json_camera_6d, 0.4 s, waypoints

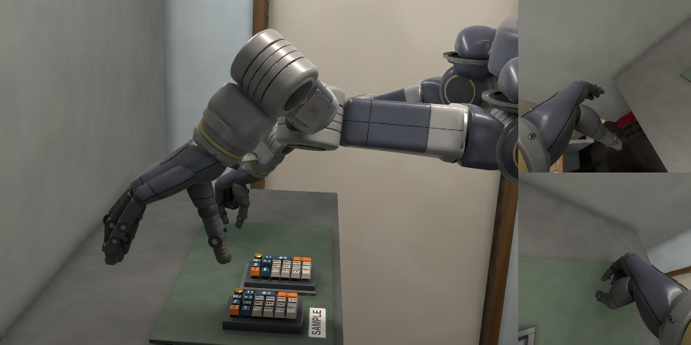R -58 102 1496, -1 95 30, -76 -20 61, 11, tips 15 28 124, 16 65 126, 6 43 73, -10 41 65, -22 39 59. L -99 88 786, -2 95 30, 99 5 -11, 96, tips 15 12 123, 21 -106 124, 4 -106 125, -13 -107 122, -28 -104 102. Base. Camera 607, 2 -95 -30
{"right": {"position": [-0.058, 0.102, 1.496], "rotation": [-0.646, 0.219, -0.732, -0.764, -0.203, 0.613], "gripper": 0.011, "thumb": [0.015, 0.028, 0.124], "index": [0.016, 0.065, 0.126], "middle": [0.006, 0.043, 0.073], "ring": [-0.010, 0.041, 0.065], "little": [-0.022, 0.039, 0.059]}, "left": {"position": [-0.099, 0.088, 0.786], "rotation": [0.120, -0.294, 0.948, 0.993, 0.052, -0.109], "gripper": 0.096, "thumb": [0.015, 0.012, 0.123], "index": [0.021, -0.106, 0.124], "middle": [0.004, -0.106, 0.125], "ring": [-0.013, -0.107, 0.122], "little": [-0.028, -0.104, 0.102]}, "base": [0.000, 0.000, 0.000]}

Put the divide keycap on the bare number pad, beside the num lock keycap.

{"right": {"position": [-0.085, 0.090, 1.565], "rotation": [-0.838, 0.149, -0.526, -0.546, -0.263, 0.795], "gripper": 0.010, "thumb": [0.015, 0.028, 0.124], "index": [0.015, 0.065, 0.126], "middle": [0.006, 0.043, 0.074], "ring": [-0.010, 0.041, 0.066], "little": [-0.021, 0.039, 0.059]}, "left": {"position": [-0.099, 0.088, 0.786], "rotation": [0.120, -0.293, 0.949, 0.993, 0.051, -0.110], "gripper": 0.096, "thumb": [0.015, 0.012, 0.123], "index": [0.021, -0.106, 0.124], "middle": [0.004, -0.106, 0.125], "ring": [-0.013, -0.107, 0.122], "little": [-0.028, -0.104, 0.102]}, "base": [0.000, 0.000, 0.000]}
